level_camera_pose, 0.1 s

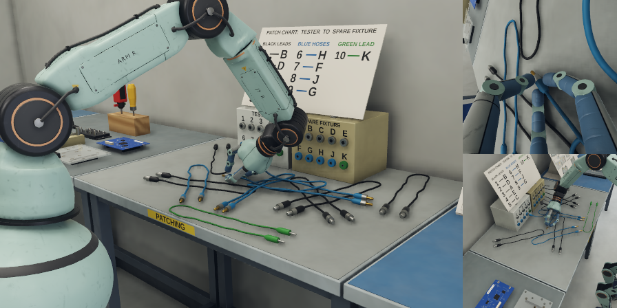R -13 399 1275, -57 61 55, 44 79 -42, 15, tips 0 -17 147, 14 5 146, -14 5 146. Base. Camera 415, -1 26 97, 100 4 0
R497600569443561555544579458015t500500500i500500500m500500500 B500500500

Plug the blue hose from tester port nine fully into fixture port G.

R496600569443561555544579458000t500505500i485495492m516495492
